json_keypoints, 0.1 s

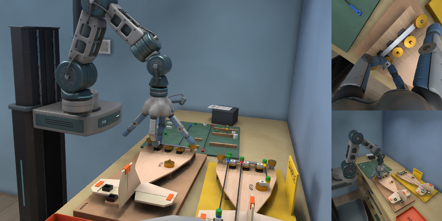R 451 -121 881, 0 0 -100, 7 -100 0, 13, tips 0 -16 158, 121 0 141, 0 16 158, -120 0 142. Base. Camera 848 -1126 1254, -34 91 -24, 93 35 4
{"arm": {"points": [450.4, -121.1, 1001.4, 449.6, -104.5, 881.4, 451.9, -137.5, 881.4], "thumb": [0.0, -15.6, 157.8], "index": [120.6, 0.0, 141.3], "middle": [0.0, 16.5, 157.8], "ring": [-120.0, 0.0, 141.8]}, "base": [0.0, 0.0, 0.000]}

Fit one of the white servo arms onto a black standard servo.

{"arm": {"points": [450.3, -121.1, 1001.1, 449.2, -101.6, 881.1, 451.9, -140.5, 881.1], "thumb": [0.0, -18.7, 157.9], "index": [121.4, 0.0, 140.7], "middle": [0.0, 19.6, 157.8], "ring": [-119.9, 0.0, 141.1]}}
